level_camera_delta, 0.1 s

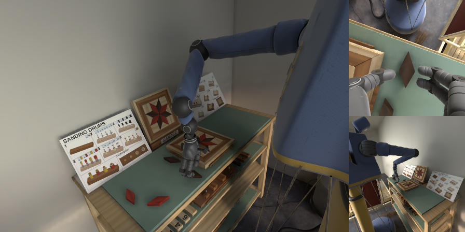R 18 725 792, -1 100 0, -48 -1 -88, 48, tips 0 -38 162, 15 33 161, -15 33 161. Camera 773, -5 46 89, 99 10 0

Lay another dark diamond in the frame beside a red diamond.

R501500500501500500498t500503497i500500499m500500499
